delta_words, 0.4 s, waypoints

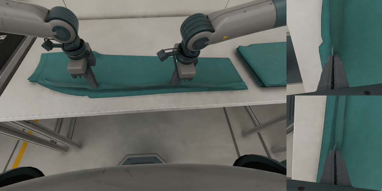R 136 450 358, -1 99 16, -8 -16 98, 2. L -214 446 341, 0 100 0, -8 0 100, 2. Base. Head -3 57. Camera 493, 0 84 54, 100 0 0

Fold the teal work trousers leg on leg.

R down 6 near 6 tipaway 2 tipleft 1 open 2 L down 14 near 12 tipaway 0 open 2 B500500500 E499500
